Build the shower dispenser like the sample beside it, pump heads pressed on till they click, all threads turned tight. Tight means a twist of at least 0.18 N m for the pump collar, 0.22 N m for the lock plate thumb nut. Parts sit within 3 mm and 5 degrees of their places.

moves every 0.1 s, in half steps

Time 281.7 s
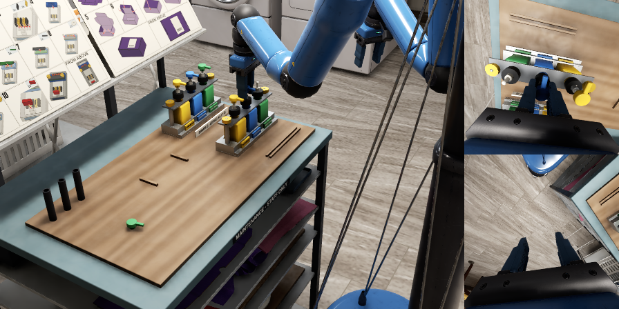C532 R601683667494599515408500461053e634658592 L509694642498600501447500415024e541647568

hold
hold
hold
hold
L500500500500500500512
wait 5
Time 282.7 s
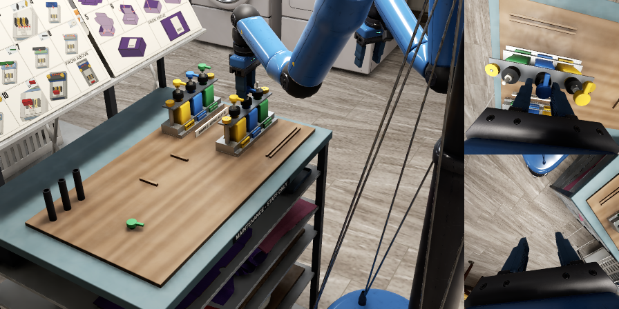C532 R601683667494599515408500461053e634658592 L509694642498600501447500415036e541647568

L501492498
L499464497
L493438489502500501506
L475430462509498505500
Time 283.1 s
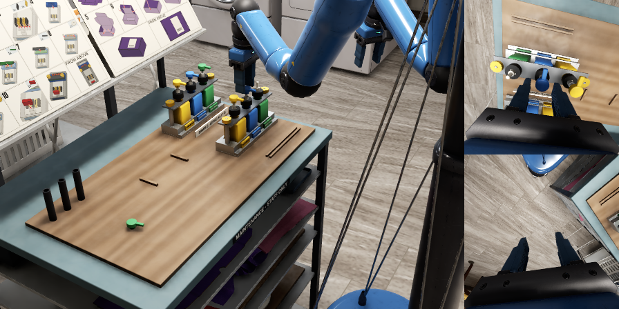C532 R601683667494599515408500461053e634658592 L508687641498600502447500415042e540646568

L454440430515494507500
L439464406514494509500
L431488397510494508500
L430506394504492506500
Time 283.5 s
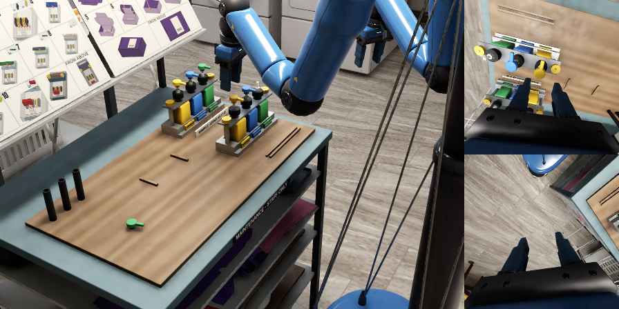C532 R601683667494599515408500461053e634658592 L496678623492599511450506414042e540653555

L431518397499492504500
L432530401492492497500
L432538401487492494500
L434542402488494492500
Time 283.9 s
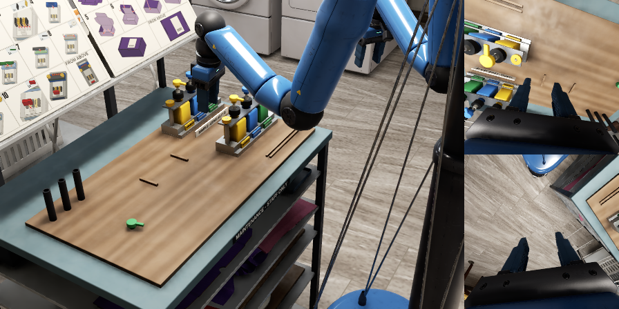C532 R601683667494599515408500461053e634658592 L481684601493599507455503411042e538655545

L434544402489494490500
L434546402492494491500
L434546402495494496500
L434546402496492499500
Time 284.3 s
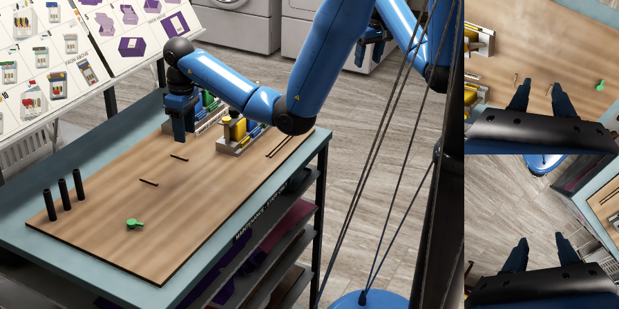C532 R601683667494599515408500461053e634658592 L468692582499600502459501409042e534655539

L435544404498492499500
L434546406499494502500
L435548404499494502500
L435550404499494502500
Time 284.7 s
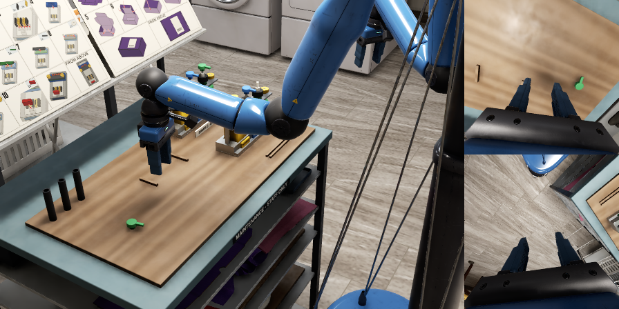C532 R601683667494599515408500461053e634658592 L452704558499600501464501407042e528654534

L434550406499494502500
L436554409499494502500
L441556417499494502500
L462556445
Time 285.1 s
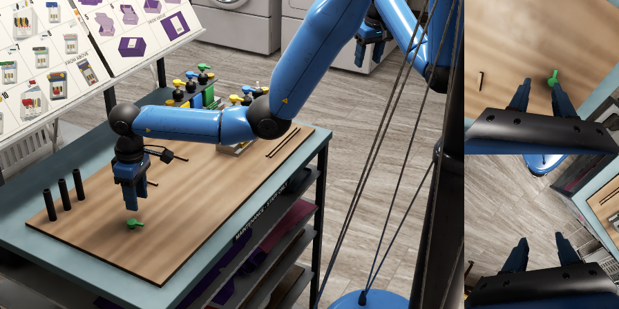C532 R601683667494599515408500461053e634658592 L440714541499600501468501405042e518650529

L480548472499498502500
L492526491
L498506499
hold
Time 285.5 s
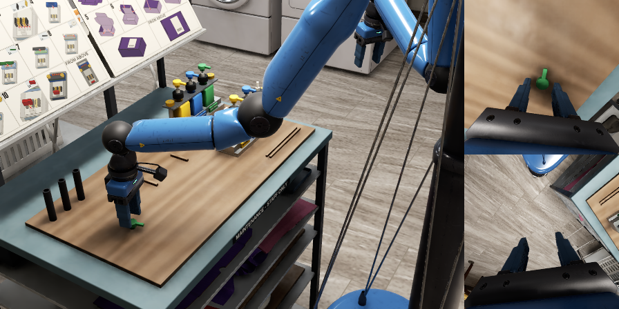C532 R601683667494599515408500461053e634658592 L436722535499600501469501405042e515648528

hold
L503520499499498497500
L503538497497498497473
L501528496
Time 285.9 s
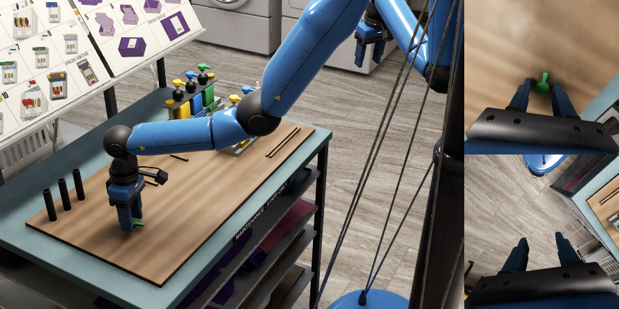C532 R601683667494599515408500461053e634658592 L436725535500600500470500405042e513648528

L500508500500500500500
hold
hold
hold
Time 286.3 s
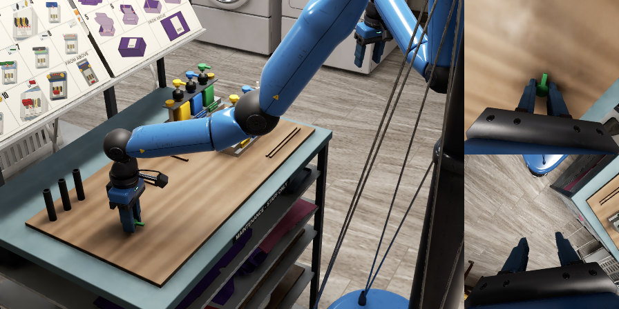C532 R601683667494599515408500461053e634658592 L436728535500600500470500405024e513647528

hold
hold
L506470508
L516438522500502500500
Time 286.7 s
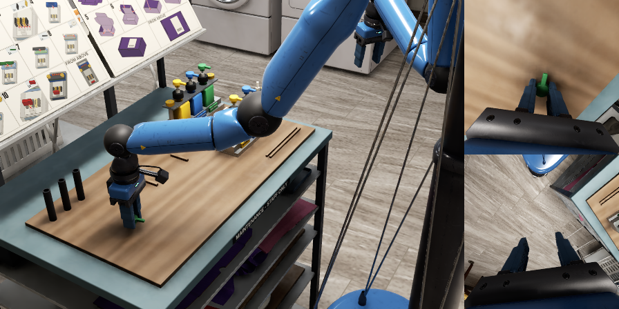C532 R601683667494599515408501461053e634658592 L437723536500600500470500405024e514648528

L534430549500504500500
L552434577501504498500
L562440591501506498500
L564446593501506498500
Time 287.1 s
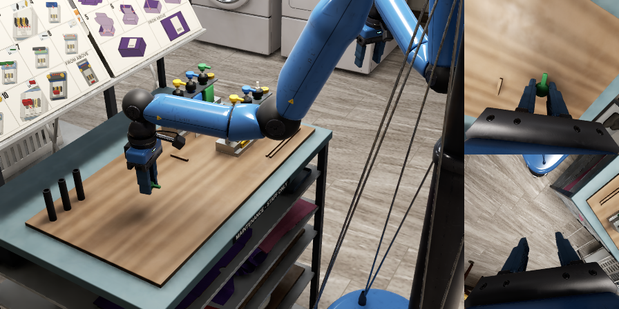C532 R601683667494599515408500461053e634658592 L446711550499600500467500406024e525653532

L565450596501506498500
L563450595501506498500
L563450595501506498500
L565450596501506498500
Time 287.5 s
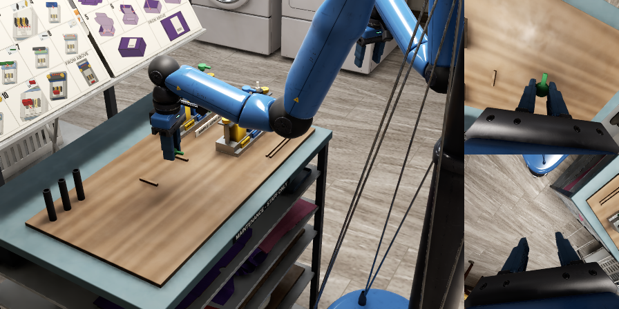C532 R601683667494599515408501461053e634658592 L462698573500600500462500407024e532655537

L565450596500506500500
L567450596502506501500
L566450598505506504500
L564452598508506507500
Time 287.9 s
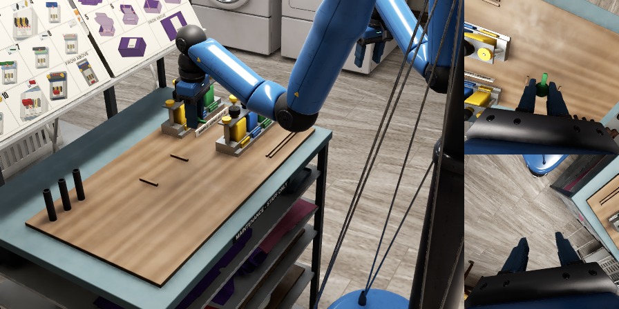C532 R601683667494599515408500461053e634658592 L476688594497600502458500409024e535655543

L565454596512506508500
L565454596514506509500
L566460598511506506500
L567468601508506503500
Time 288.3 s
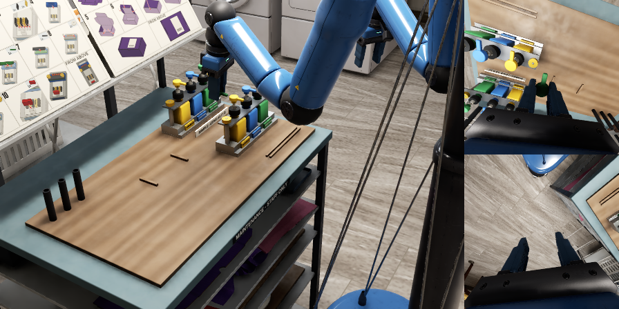C532 R601683667494599515408501461053e634658592 L489679612492599509455505411024e539654550

L567482601503508497500
L569494603496508492500
L569502603491506490500
L569506603486506491500
